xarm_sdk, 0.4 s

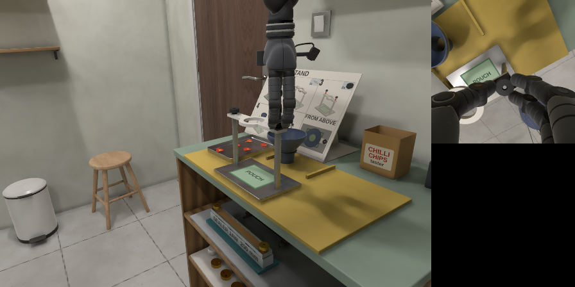R 840 -321 207, 0 1 -100, -84 -54 -1, 20, tips 0 -22 176, 15 21 178, -15 20 178. Base. Camera 231 -606 386, 74 58 -34, 60 -80 -5
arm.set_servo_cartesian([839.6, -320.8, 206.9, -179.7, 0.2, -57.1])
arm.set_gripper_position(109)
arm.move_thumb(0.0, -21.9, 176.3)
arm.move_index(15.2, 20.7, 177.7)
arm.move_middle(-15.2, 19.5, 177.7)
base.move(0.0, 0.0, 0.0)

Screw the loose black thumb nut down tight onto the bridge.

arm.set_servo_cartesian([840.2, -321.8, 207.1, -179.7, 0.3, -103.5])
arm.set_gripper_position(27)
arm.move_thumb(0.0, -12.8, 173.3)
arm.move_index(15.2, 14.3, 175.6)
arm.move_middle(-15.2, 11.4, 175.1)
